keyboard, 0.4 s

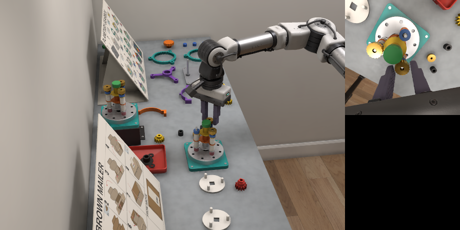R 97 815 1208, 0 100 0, -81 0 58, 29. Base. Camera 1740, -1 55 83, 100 3 0

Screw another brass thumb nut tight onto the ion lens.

> a4 q47
